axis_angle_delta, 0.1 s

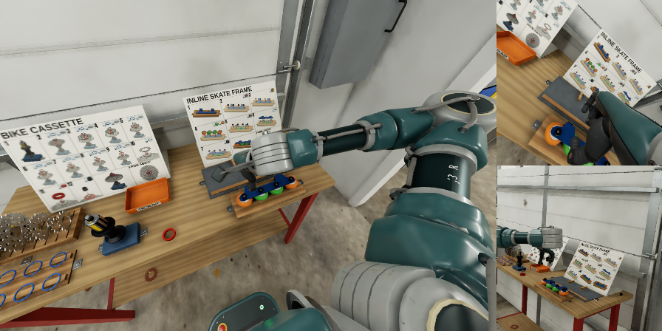R 422 -143 157, 1 -1 -100, 100 4 1, 32, tips 15 15 108, 16 79 109, 6 44 74, -10 40 66, -21 39 59. Base. Head -23 48. Camera 125 -35 571, 62 -26 -74, -39 -92 0

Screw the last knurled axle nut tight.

done
